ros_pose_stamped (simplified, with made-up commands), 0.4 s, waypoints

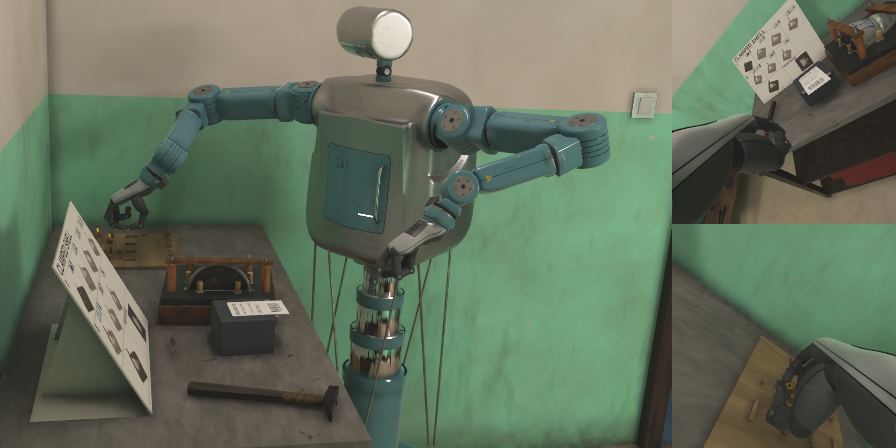R 475 -450 930, 0 -1 -100, 68 -74 0, 8, tips 18 31 107, 18 62 108, 6 44 64. L 379 359 988, 0 0 -100, -95 30 0, 0, tips 33 -78 95, 29 -110 121, 5 -40 64. Base. Camera 1661 1331 1535, -72 -65 -26, -68 73 6
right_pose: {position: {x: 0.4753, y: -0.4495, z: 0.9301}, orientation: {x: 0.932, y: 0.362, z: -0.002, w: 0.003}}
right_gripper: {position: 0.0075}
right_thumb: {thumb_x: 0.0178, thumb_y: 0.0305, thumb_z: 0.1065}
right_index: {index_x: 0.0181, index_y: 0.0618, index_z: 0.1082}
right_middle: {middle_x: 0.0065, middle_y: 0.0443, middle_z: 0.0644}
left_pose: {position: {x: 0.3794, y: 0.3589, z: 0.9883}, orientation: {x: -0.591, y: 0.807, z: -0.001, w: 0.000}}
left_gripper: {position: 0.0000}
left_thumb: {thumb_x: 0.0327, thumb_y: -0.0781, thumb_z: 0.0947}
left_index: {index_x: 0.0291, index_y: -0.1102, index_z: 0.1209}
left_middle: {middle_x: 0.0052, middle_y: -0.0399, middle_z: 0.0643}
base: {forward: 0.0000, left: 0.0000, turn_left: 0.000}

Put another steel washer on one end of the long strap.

right_pose: {position: {x: 0.5478, y: -0.3051, z: 0.9674}, orientation: {x: 0.828, y: 0.561, z: 0.002, w: 0.000}}
right_gripper: {position: 0.0000}
right_thumb: {thumb_x: 0.0175, thumb_y: 0.0322, thumb_z: 0.1050}
right_index: {index_x: 0.0190, index_y: 0.0563, index_z: 0.1058}
right_middle: {middle_x: 0.0065, middle_y: 0.0444, middle_z: 0.0644}
left_pose: {position: {x: 0.3793, y: 0.3591, z: 0.9879}, orientation: {x: -0.591, y: 0.807, z: -0.001, w: 0.000}}
left_thumb: {thumb_x: 0.0327, thumb_y: -0.0781, thumb_z: 0.0946}
left_index: {index_x: 0.0291, index_y: -0.1100, index_z: 0.1210}
left_middle: {middle_x: 0.0052, middle_y: -0.0399, middle_z: 0.0642}
